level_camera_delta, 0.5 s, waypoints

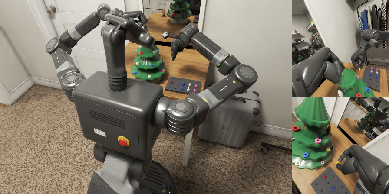R 110 631 944, -17 98 -1, -7 0 100, 0, tips 15 37 124, 16 58 125, 6 44 64, -10 41 57, -22 41 52. L -32 477 985, 57 81 -15, -78 48 -40, 0, tips 21 -44 80, 17 -48 124, 6 -44 74, -10 -40 66, -22 -39 60. Base. Camera 1596, -5 70 71, 100 7 0

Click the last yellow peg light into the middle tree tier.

R466480540501509500500t501513495i502487495m500501499r499503498l500500500 L501508501499500502500t499500500i499497500m500500500r500500500l500500500 B500500500
